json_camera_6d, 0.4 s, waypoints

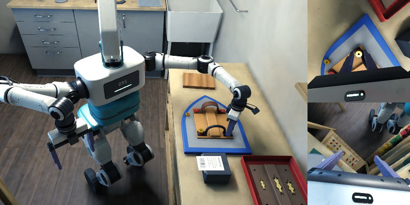R -307 213 991, -2 75 66, 79 -40 47, 128. L 399 148 1315, -2 75 66, -51 56 -65, 39. Base. Camera 1829, 2 -75 -66
{"right": {"position": [-0.307, 0.213, 0.991], "rotation": [-0.617, -0.532, 0.580, 0.787, -0.395, 0.474], "gripper": 0.128}, "left": {"position": [0.399, 0.148, 1.315], "rotation": [0.858, 0.351, -0.376, -0.514, 0.561, -0.649], "gripper": 0.039}, "base": [0.000, 0.000, 0.000]}

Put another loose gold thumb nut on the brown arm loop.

{"right": {"position": [-0.307, 0.213, 0.991], "rotation": [-0.617, -0.532, 0.580, 0.787, -0.395, 0.474], "gripper": 0.128}, "left": {"position": [0.407, 0.114, 1.307], "rotation": [0.913, 0.281, -0.294, -0.407, 0.601, -0.688], "gripper": 0.039}, "base": [0.000, 0.000, 0.000]}
